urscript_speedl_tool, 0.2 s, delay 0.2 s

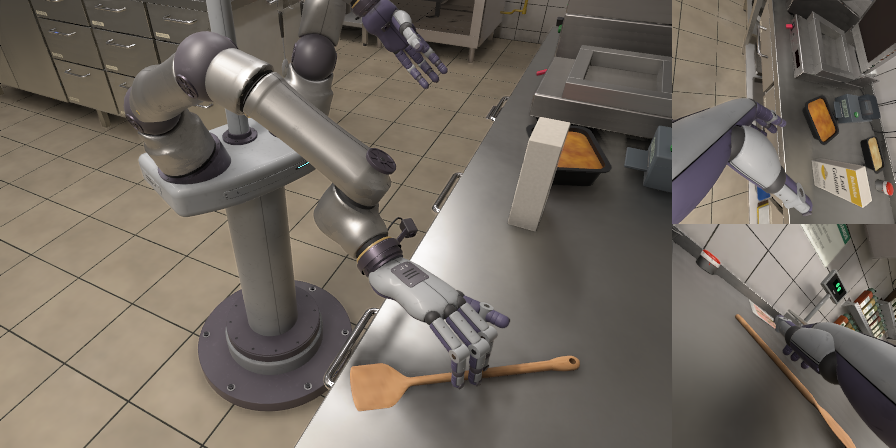R 139 545 385, 27 86 -44, 54 -51 -67, 0, tips 71 105 88, 27 98 126, 6 103 133, -16 97 127. L 172 347 934, 50 39 -78, -46 -64 -61, 106, tips 17 12 136, 28 -115 137, 5 -116 138, -18 -116 134. Camera 549, -1 63 78, 100 2 0

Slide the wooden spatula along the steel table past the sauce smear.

speedl(in_tool([0.007, -0.015, -0.003, 0.00, 0.00, 0.00]), a=5) # right
rq_move(255) # right
set_thumb([0.000, 0.000, 0.000]) # right
set_index([0.000, 0.000, 0.000]) # right
set_middle([0.000, 0.000, 0.000]) # right
set_ring([0.000, 0.000, 0.000]) # right
speedl(in_tool([0.000, 0.000, 0.000, 0.00, 0.00, 0.00]), a=5) # left
rq_move(0) # left
set_thumb([0.000, 0.000, 0.000]) # left
set_index([0.000, 0.000, 0.000]) # left
set_middle([0.000, 0.000, 0.000]) # left
set_ring([0.000, 0.000, 0.000]) # left
